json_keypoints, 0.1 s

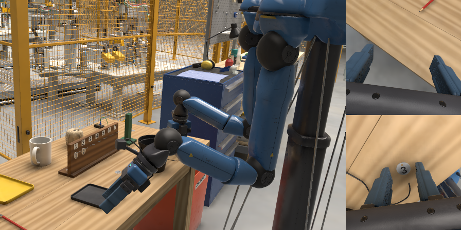R 335 -284 27, 0 0 -100, -87 -49 0, 40. L 500 394 123, 65 28 -71, 15 -96 -24, 94. Base. Camera 321 1268 635, 3 -96 -29, -100 -5 8
{"right": {"points": [334.8, -284.1, 146.8, 361.5, -269.7, 26.9, 309.0, -299.3, 26.8]}, "left": {"points": [422.2, 360.5, 208.5, 508.6, 338.8, 109.9, 491.6, 448.2, 136.9]}, "base": [0.0, 0.0, 0.000]}

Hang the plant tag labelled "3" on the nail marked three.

{"right": {"points": [334.5, -283.2, 137.2, 359.1, -269.4, 17.2, 310.5, -297.7, 17.2]}, "left": {"points": [422.5, 360.4, 208.2, 508.9, 338.8, 109.6, 491.9, 448.2, 136.6]}, "base": [0.0, 0.1, 0.000]}
